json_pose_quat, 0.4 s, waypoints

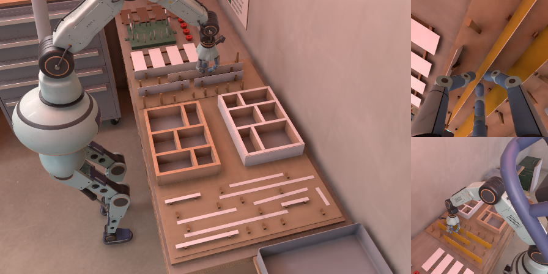R 546 82 67, 0 22 -98, 2 -98 -22, 18, tips 0 -17 146, 15 8 147, -15 9 146. Base. Camera 206 -1271 1079, 17 68 -72, 97 -25 0
{"arm": {"position": [0.546, 0.082, 0.067], "rotation": [0.110, -0.994, -0.008, -0.003], "gripper": 0.018, "thumb": [0.000, -0.017, 0.146], "index": [0.015, 0.008, 0.147], "middle": [-0.015, 0.009, 0.146]}, "base": [0.000, 0.000, 0.000]}

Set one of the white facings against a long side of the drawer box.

{"arm": {"gripper": 0.003, "thumb": [0.000, -0.010, 0.147], "index": [0.007, 0.004, 0.147], "middle": [-0.008, 0.004, 0.147]}, "base": [0.000, -0.001, 0.000]}
